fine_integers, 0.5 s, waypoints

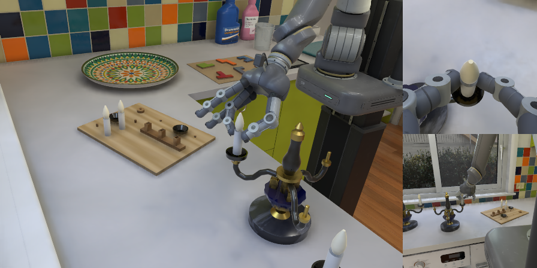R 604 249 214, 68 32 -66, 40 -91 -3, 16, tips 0 -22 175, 30 100 175, 0 17 177, -30 99 175. Camera 1015 836 609, -40 -76 -50, -90 44 5
60435,24931,21392,-26383,-5382,-11868,1555,0,-2190,17515,3034,9956,17486,0,1694,17669,-3034,9932,17495

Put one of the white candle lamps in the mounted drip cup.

60470,25019,20381,-26341,-5325,-11783,115,0,-1186,17148,3034,9933,17499,0,227,17123,-3034,9912,17507
